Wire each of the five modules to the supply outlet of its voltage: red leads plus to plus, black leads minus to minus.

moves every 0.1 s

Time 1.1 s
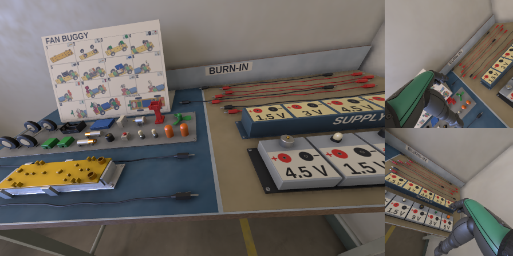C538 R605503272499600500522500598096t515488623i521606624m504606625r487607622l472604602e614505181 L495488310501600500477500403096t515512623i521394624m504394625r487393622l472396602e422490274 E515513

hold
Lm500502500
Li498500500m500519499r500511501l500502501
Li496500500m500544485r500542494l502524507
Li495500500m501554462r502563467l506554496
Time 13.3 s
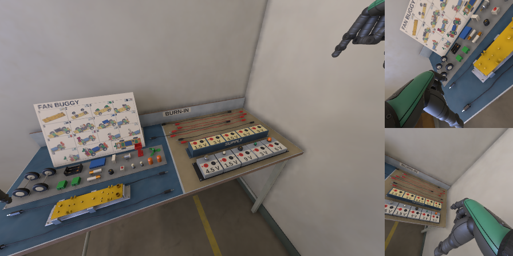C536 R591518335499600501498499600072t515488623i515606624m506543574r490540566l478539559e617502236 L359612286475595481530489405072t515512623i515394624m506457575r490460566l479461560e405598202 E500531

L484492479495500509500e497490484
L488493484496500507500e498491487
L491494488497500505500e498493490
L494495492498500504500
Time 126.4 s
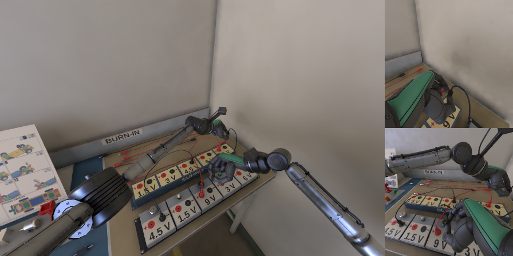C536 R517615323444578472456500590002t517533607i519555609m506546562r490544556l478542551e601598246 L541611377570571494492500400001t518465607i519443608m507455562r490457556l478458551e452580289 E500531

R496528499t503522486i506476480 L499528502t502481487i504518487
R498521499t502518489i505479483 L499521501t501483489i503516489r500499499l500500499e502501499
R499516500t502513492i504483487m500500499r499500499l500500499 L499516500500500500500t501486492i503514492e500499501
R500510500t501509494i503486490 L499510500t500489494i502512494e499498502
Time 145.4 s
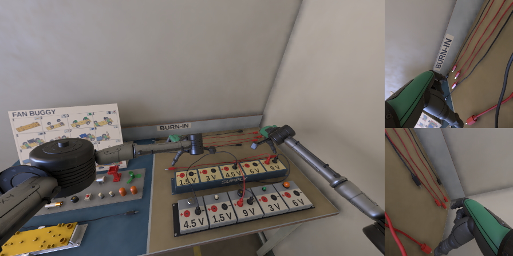C536 R596627386547586521482486597071t515488623i515606623m507543574r490540566l478539560e601585270 L477627365449586503518514403072t515513623i515394624m507456575r490460566l478461560e436564296 E500531

R500511500 L499511499
L500504500
R500500500
hold
hold
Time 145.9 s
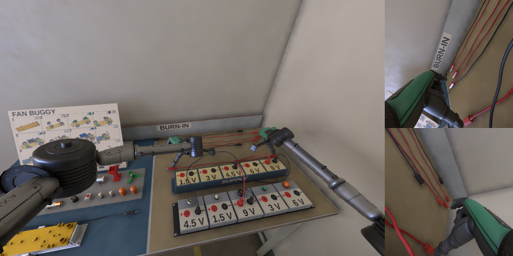C536 R597629386547586521482486597071t515488623i515606623m507543574r490540566l478539560e600586269 L477628365449586503518514403072t515513623i515394624m507456575r490460566l478461560e436564296 E500531

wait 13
R500504494 L501505495
R500509490 L502510491
R501513491 L502513492
R501513496 L501512497
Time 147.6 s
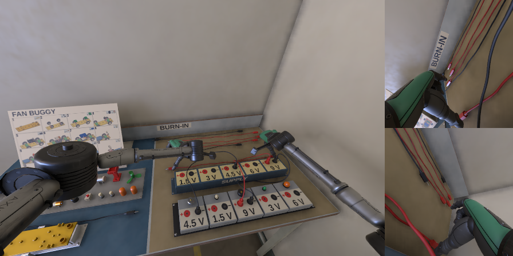C536 R597631383547586521482486597071t515488623i515606623m507543574r490540566l478539560e601587267 L477632363449586503518514403072t515513623i515394624m507456575r490460566l478461560e436566295 E500531

R500511500 L500510500
R499507503 L499507502
R498503508 L498503508
R498501513 L498501512
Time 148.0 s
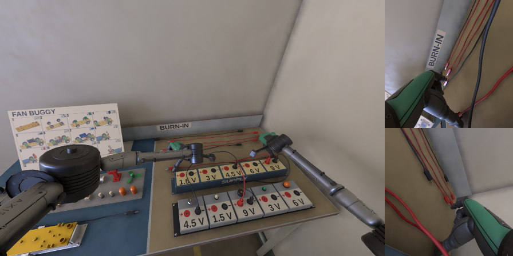C536 R597635384547586521482486597071t515488623i515606623m507543574r490540566l478539560e599588268 L477635364449586503518514403072t515513623i515394624m507456575r490460566l478461560e438568295 E500531

R497500516 L498499516
R497499518 L498499517
R497500518 L497499518
R497500518 L497499517
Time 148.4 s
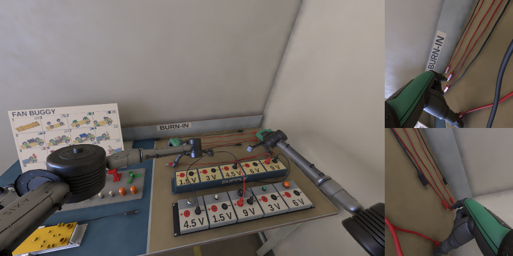C536 R595635391547586521482486597072t515488623i515606623m507543574r490540566l478539560e594586274 L476635371449586502518513403072t515513623i515394624m507456575r490460566l478461560e441568295 E500531

R497500518 L497499517
R497499518 L497498515
R497499518 L498493509
R497498516 L500485499e494490503
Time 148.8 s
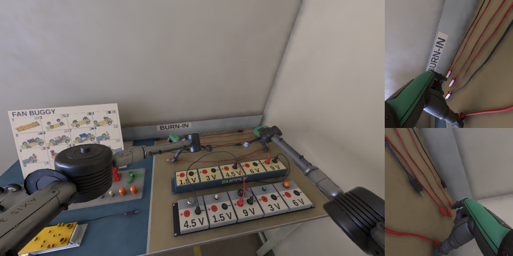C536 R594635398547586521482486597072t515487623i515606623m507543574r490540566l478539560e587583282 L475634376449586502518513403072t515513623i515394624m507456575r490460566l478461560e444567295 E500531

R498492509 L502477488
R500485499 L503475480
R502478487 L502483484
R503475481 L501493492
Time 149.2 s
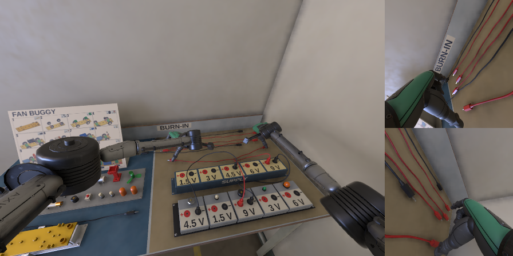C536 R594630399547586521482486597072t515488623i515606623m507543574r490540566l478539560e588582282 L476626371449586503518514403072t515513623i515394624m507456575r490460566l478461560e438563296 E500531

R503482485
R502492493
L500500501
R500499500
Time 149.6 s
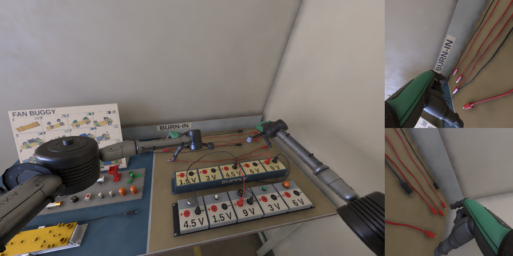C536 R595625395547586521482486597072t515488623i515606623m507543574r490540566l478539560e593583278 L476625371449586503518514403072t515513623i515394624m507456575r490460566l478461560e438563296 E500531

L500499500
hold
hold
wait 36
R500493499499501500500t500505501i500496501e503495502 L500494499499499499500t500497501i500501500
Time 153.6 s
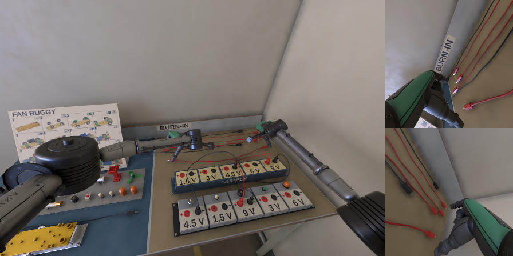C536 R595625395547586521482486597072t515488623i515606623m507543574r490540566l478539560e593583278 L476625371449586503518514403072t515513623i515394624m507456575r490460566l478461560e438563296 E500531

R501487499497501500500t500511502i500487502 L500487498498499499500t500491502i500506502
R502481498497501501500t500514501i500483497 L499481498498498498500t500487501i500511501
R501479497497501501500t500512497i500486493 L499480496497498498500t500488500i500515498
R502473497496502501500t499510492i500489486 L499474495496497497500t500491497i500512496
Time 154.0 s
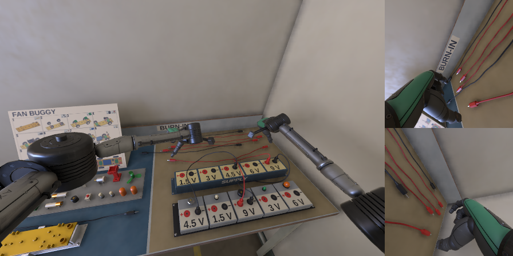C536 R595619394546587517484490598047t516503624i515587621m507543574r490540566l478539560e594580279 L476619370451587499520510403052t515499625i515408625m507456575r490460566l478461560e436560297 E500531

R504469495494502502500t500511485i501489486 L499469493495497497500t500491491i500510488e493484503
R507473491491503503500t501510486i502489491 L499473487493495495500t501488483i501512485
R509485487489504503500t501511490i501490497 L498485482491494494500i502510488
R509510488489504503500t501511496i501495500 L498511483490494494500t500491491i501510495
